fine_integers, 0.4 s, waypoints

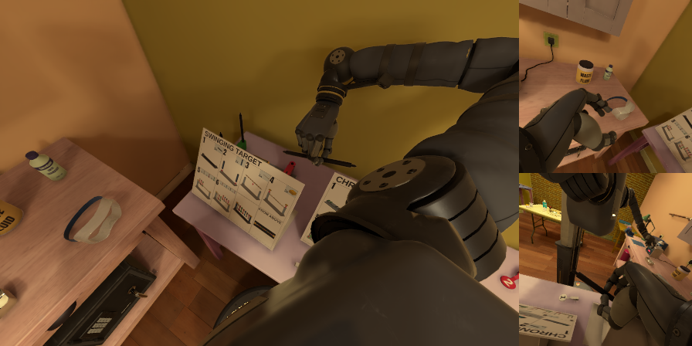R 249 -356 320, -37 16 -92, -12 97 21, 1, tips 18 35 106, 19 55 107, 7 45 63, -10 43 56, -22 42 51. L 430 333 276, 20 -79 -58, -97 -25 1, 38, tips 15 -20 124, 24 -73 126, 6 -73 125, -10 -40 66, -21 -39 59. Base. Head -40 54. Camera 109 -46 709, 44 -37 -81, -64 -76 0
24934,-35602,31958,2263,-27545,-2688,61,1784,3463,10603,1873,5540,10716,666,4508,6252,-1046,4332,5565,-2205,4178,5111,42991,33281,27597,18820,-14474,9668,3783,1452,-2027,12423,2391,-7297,12556,599,-7322,12544,-974,-4032,6598,-2145,-3935,5946,0,0,0,-6998,9503

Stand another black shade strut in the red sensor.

24611,-35710,32017,2261,-27584,-2696,53,1837,3772,10447,1964,5241,10569,665,4510,6245,-1069,4366,5537,-2142,4096,5123,42857,33131,27660,18885,-14502,9668,3789,1416,-1963,12424,2388,-7302,12554,577,-7322,12548,-978,-4047,6599,-2119,-3930,5912,1567,12,130,-7000,9504
